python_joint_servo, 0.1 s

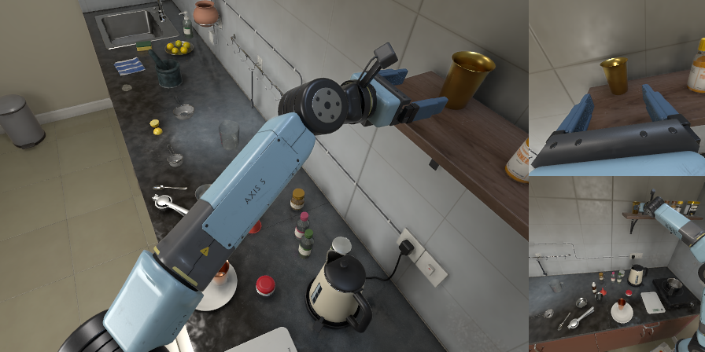R joints -13 16 -5 54 -43 35 -138, 947 36 769, 96 -27 -11, -27 -96 0, 87. Camera 402 -161 1100, 46 49 -74, 75 -66 3
arm.servo_j([-0.225, 0.280, -0.090, 0.949, -0.757, 0.616, -2.410])
arm.gripper.move(0.087)

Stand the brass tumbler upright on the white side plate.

arm.servo_j([-0.175, 0.368, -0.063, 0.826, -0.702, 0.623, -2.472])
